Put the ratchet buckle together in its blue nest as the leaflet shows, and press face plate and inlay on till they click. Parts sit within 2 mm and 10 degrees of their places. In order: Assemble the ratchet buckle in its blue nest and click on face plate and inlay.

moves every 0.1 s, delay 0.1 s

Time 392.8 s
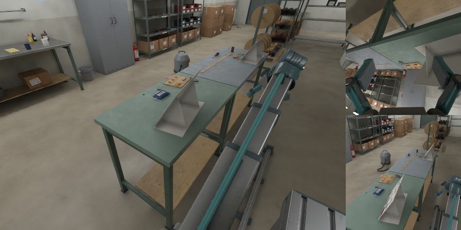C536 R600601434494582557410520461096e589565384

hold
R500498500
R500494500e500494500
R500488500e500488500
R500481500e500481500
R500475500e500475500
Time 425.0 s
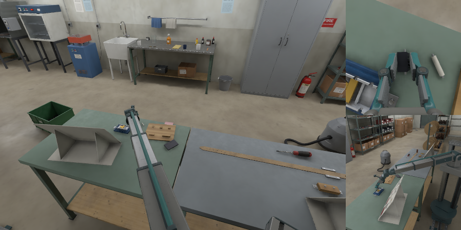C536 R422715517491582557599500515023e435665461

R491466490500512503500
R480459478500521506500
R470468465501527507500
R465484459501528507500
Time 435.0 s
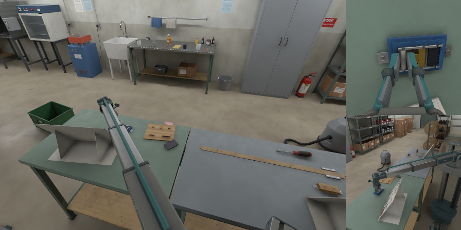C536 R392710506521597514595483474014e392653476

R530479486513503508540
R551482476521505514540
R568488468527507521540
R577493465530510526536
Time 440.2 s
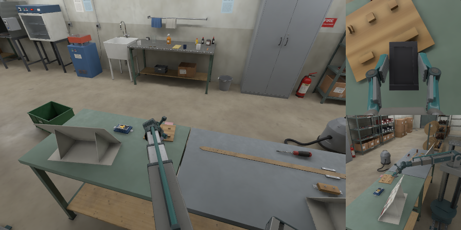C536 R475703470518581556588512454052e471653414

R425498535499447497500
R424499534499446497500
R424500534500445498500
R424500533501444498500
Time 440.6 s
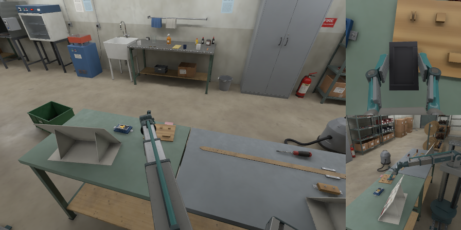C536 R451702481488582556599507510052e464652426

R424501533502444499500
R425501533503445499500
R426503532504448500500
R431504530505453501500
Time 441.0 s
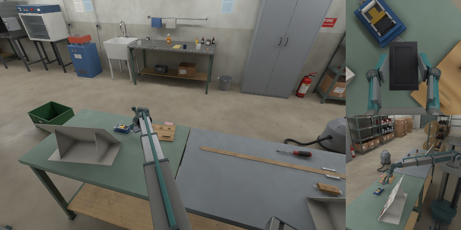C536 R427702492460582540575504566052e456653445

R438506526505461502500
R452508520504471503500
R466509515503480502500
R481509509501488502500
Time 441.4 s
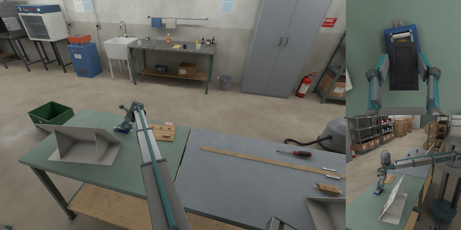C536 R406704501444580522537501593052e445656465

R490508505
R496506501500497501500
hold
hold
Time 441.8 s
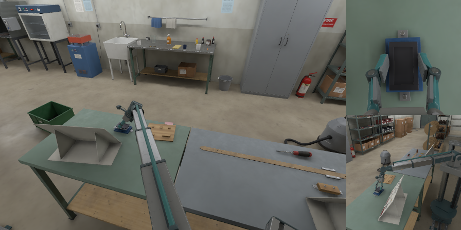C536 R401707503441579516527500596052e442659470

R500500500
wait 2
R500503501
R500505501
R500506501
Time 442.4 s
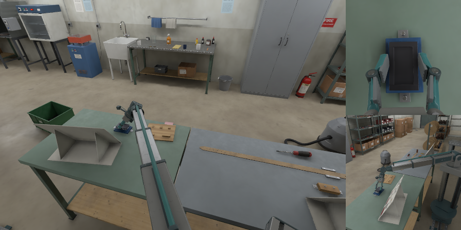C536 R401707503441579516526500596052e442659470

R500505500
R500503500
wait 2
R500502500500500499510
R500501500500500499508
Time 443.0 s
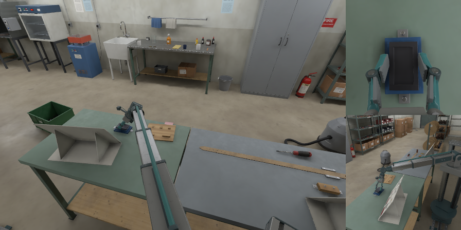C536 R400708504440579516526500596052e442660471

hold
R500499500
R500494500
R500491500
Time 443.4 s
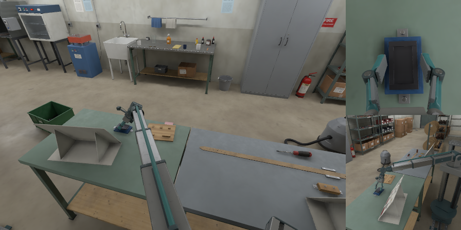C536 R401709503441579516526500596060e442660471

R500491500
R501493499500500501471
hold
R502498500
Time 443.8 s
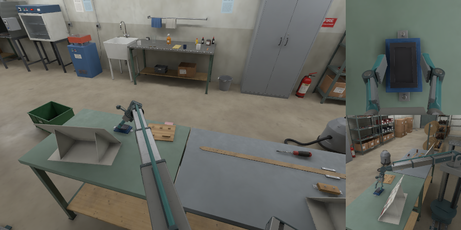C536 R401706503441579516526500596060e442658471

hold
R501500500
hold
hold
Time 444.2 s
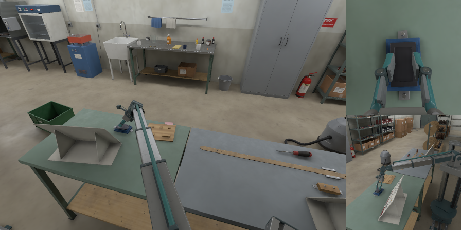C536 R401706503440579516526500596031e442658470

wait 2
R500503500
R500506500
R500509500
R500511500
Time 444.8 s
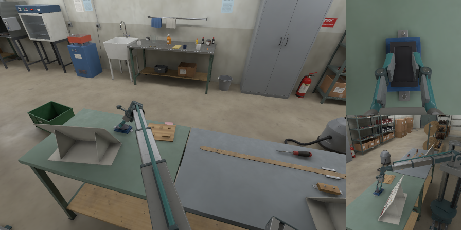C536 R401707503440579516526500596031e442658470

R500511500
R500513500
R500514500
hold
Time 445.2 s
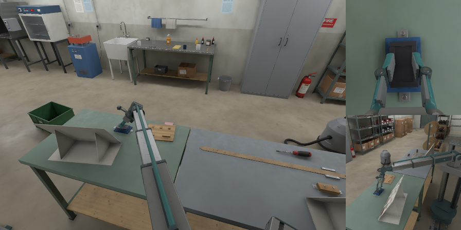C536 R401707504440578517527499596032e442660471

hold
R504499502500499497500
R512487503502497496540
R532481507509494492540
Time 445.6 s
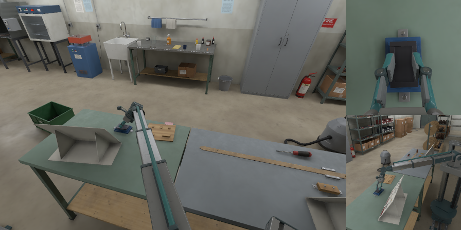C536 R401707504440578517526499597031e443660471

R553480511517489489540
R568485513524484483540
R574493515529478478540
R577497516531473472532
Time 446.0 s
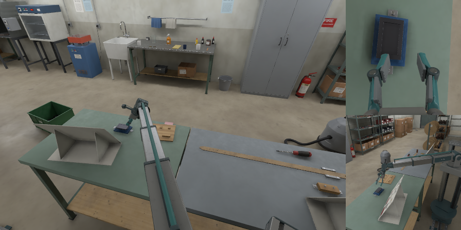C536 R418702507448582525512478597056e452653469

R577498515531469468500
R576499516529466464500
R574500516526464462500
R574500516521463459500
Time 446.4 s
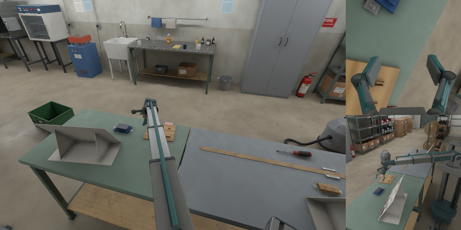C536 R443701512467586539467451580081e465650466

R575500516517463458500
R576502517512463458500
R576505517507465459500
R571510516503470464500
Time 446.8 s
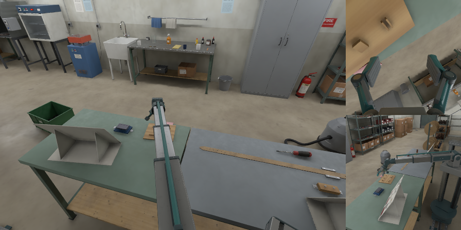C536 R464701517486588546424461552081e476649466

R564514514500476470500
R548518511499483478500
R532519508499489485500
R516517504499493491500
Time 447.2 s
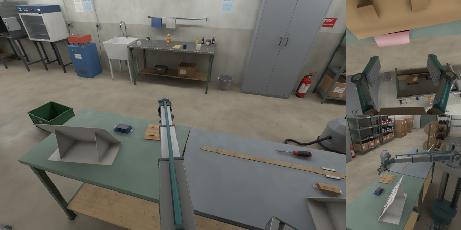C536 R487706522505588547403494522081e486652470

R507512502
R503507500500498497500
R501504500
hold
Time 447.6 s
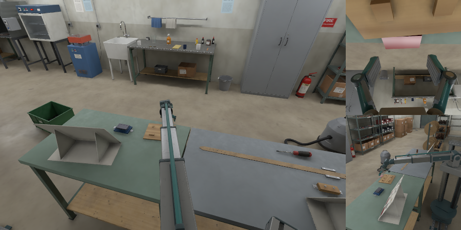C536 R490710523508588546402500518081e487656472

hold
hold
R500504499
R500508498
R501513497
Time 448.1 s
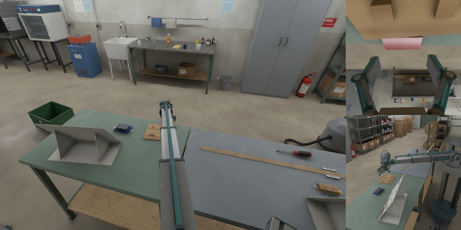C536 R490711522509588547402500518081e487657471

R501516498500501500500
R500515498
R500511500
R500506500
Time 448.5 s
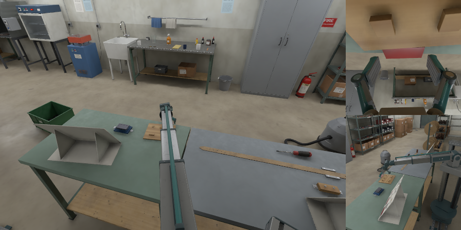C536 R490715522509588546402500518081e487661471

hold
hold
R500500500500500500479
hold
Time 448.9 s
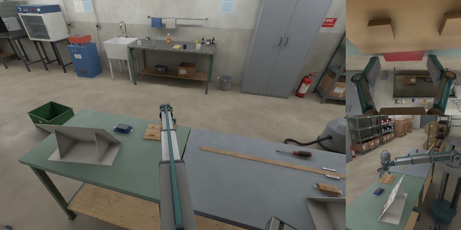C536 R490716522509588547402500518081e487662471

hold
hold
hold
hold
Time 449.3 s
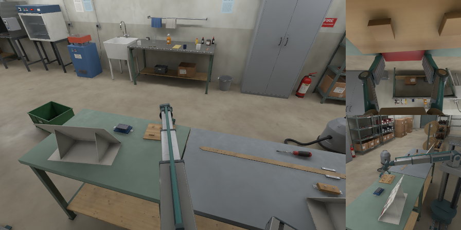C536 R490716522509588547402500518067e487662471

R500501500500500500492
hold
hold
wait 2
R500490500
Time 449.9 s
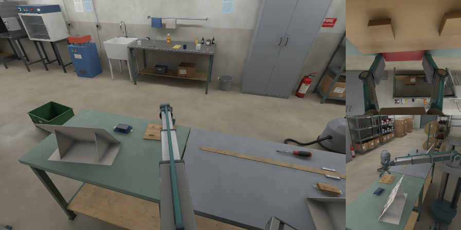C536 R490716522509588547402500518067e487662471

R497479499500501501500
R482467496
R463463492
R443469489499501500500
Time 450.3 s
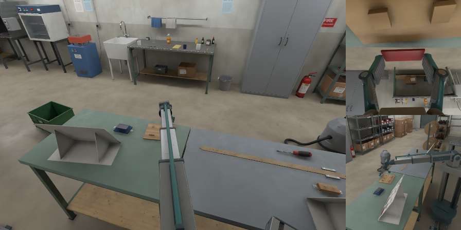C536 R487710521508588547402499519067e486658470

R430479487500501499500
R424488485500502499500
R421494484500502500500
R420497484500503500500
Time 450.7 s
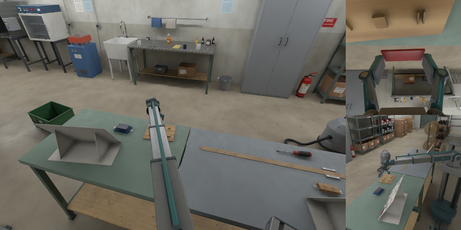C536 R465703517510588546402500521067e468650467

R420499484500503501500
R420500484500504501500
R420500484
R420501484500503501500
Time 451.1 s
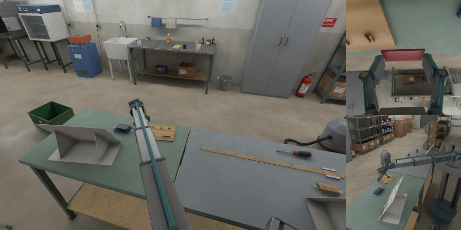C536 R439702511511588546403500524067e444650462

R421503484
R426505485500502500500
R434507486
R448508489
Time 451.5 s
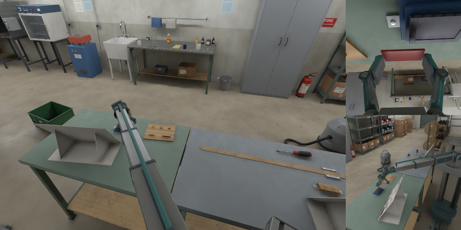C536 R414703506512588546404499527067e421650458

R462510492
R478510496500499500500
R488509498
hold
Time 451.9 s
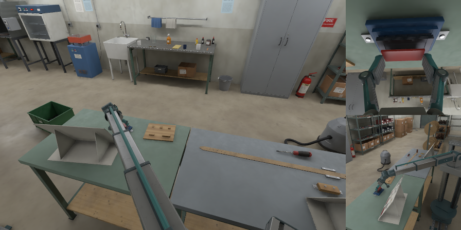C536 R402706504512588546404500527067e407653456

hold
hold
hold
R500502500
R501504501
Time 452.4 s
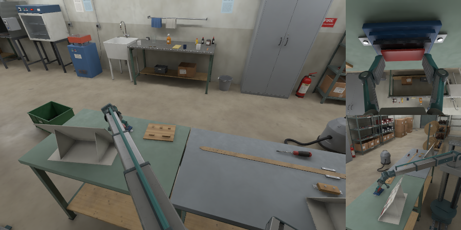C536 R401707504512588546404500526067e406654456

R501506501
R501505501
R500503500
hold
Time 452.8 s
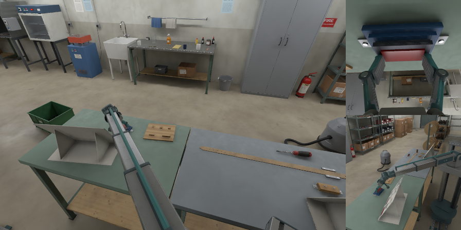C536 R401708504512588546404500526067e406656456

hold
R500501500500500500510
R500501500500500500508
hold
R500499500
R500494500
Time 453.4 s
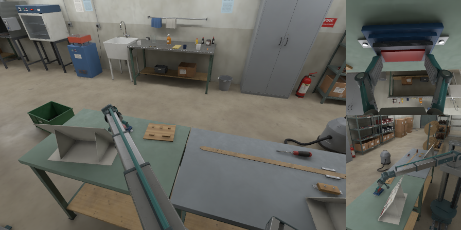C536 R401709504512588546404500526075e406656456

R500490500
R500490500
R500493500
R500496500499500500500
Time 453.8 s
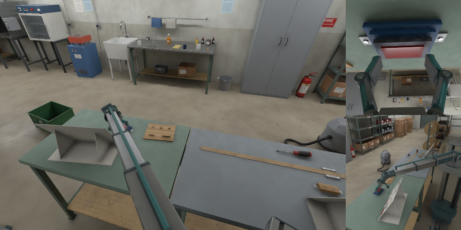C536 R401706504512588546404500526075e406654456

hold
hold
R500500500500500500463
hold
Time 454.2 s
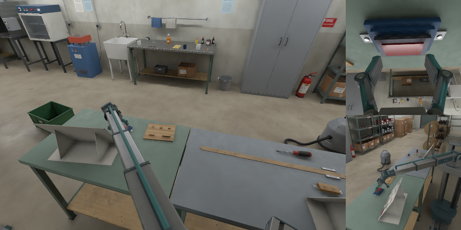C536 R401705504512588545404500526075e406653456

hold
hold
hold
hold
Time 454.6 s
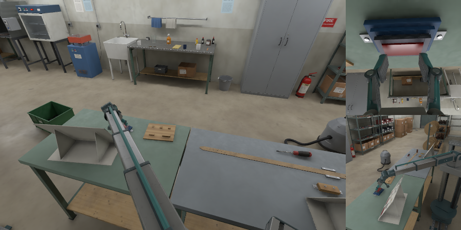C536 R401705504512588545404500526048e406653456

hold
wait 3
R500503501
R500506501
R500510500
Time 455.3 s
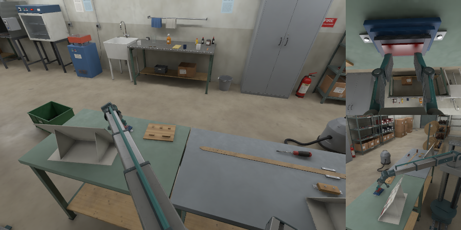C536 R401706504512588545404500526038e406653456

R500511500
R500511500
R500513500
R500514500
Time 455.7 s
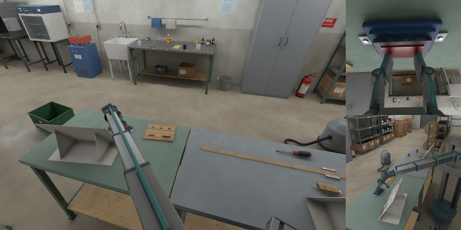C536 R401707505512588546404500526038e406654457

R500515500
hold
hold
R500499500
R501482499
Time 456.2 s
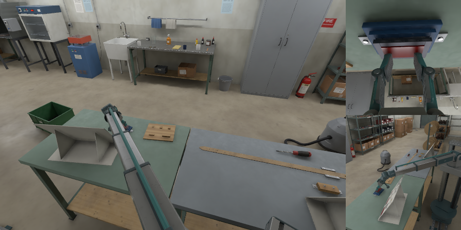C536 R401707505512588547403500526039e406655457

R503462494499501500500
R506443487500501500540
R512439474500500500540
R516444465500500500540
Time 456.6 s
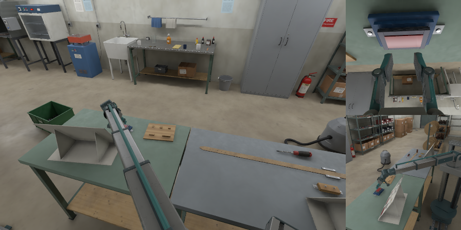C536 R402698503513588546404500527039e407646455

R517455461500500500540
R516464463500500500538
R513475471
R509484480
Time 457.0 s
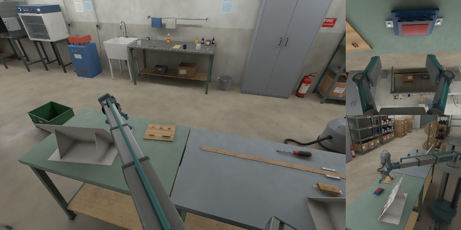C536 R406683493512588546404500527079e412631443

R505491489
hold
hold
R500500500
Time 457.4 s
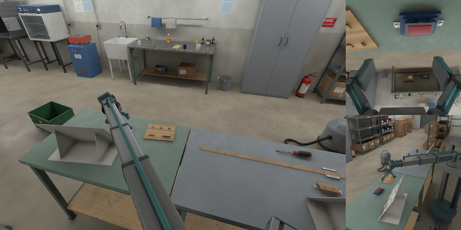C536 R410677486512588546404500527096e415628438

hold
hold
hold
hold
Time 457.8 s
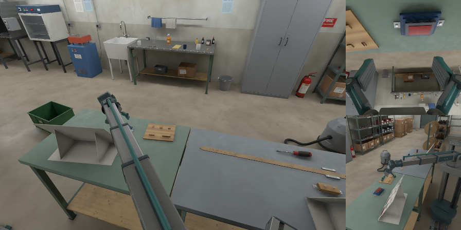C536 R410677486512588545404500527096e415628438

hold
hold
hold
hold
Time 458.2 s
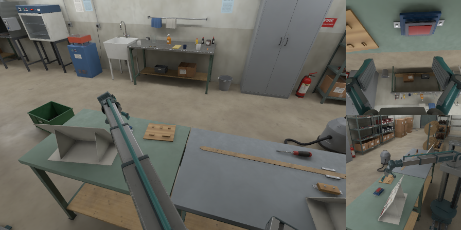C536 R410677486512588545404500527096e415628438

done
